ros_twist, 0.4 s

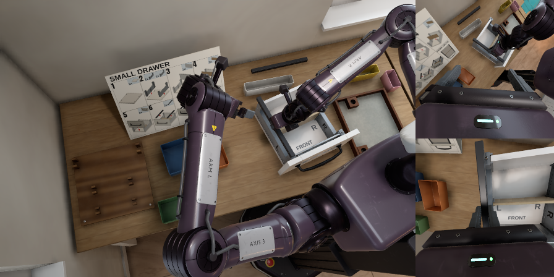R 385 7 156, 18 10 -98, -7 -99 -11, 15. L 432 192 437, -1 -54 -84, -89 -38 26, 110. Base. Camera 137 452 1261, 28 -17 -94, -50 -86 1

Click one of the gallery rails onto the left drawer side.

right_twist: {linear: {x: -0.015, y: -0.019, z: -0.008}, angular: {x: 0.03, y: -0.02, z: -0.02}}
right_gripper: {position: 0.000}
left_twist: {linear: {x: 0.000, y: 0.000, z: 0.000}, angular: {x: 0.00, y: 0.00, z: 0.00}}
left_gripper: {position: 0.110}
cmd_vel: {linear: {x: 0.000, y: 0.000}, angular: {z: 0.000}}
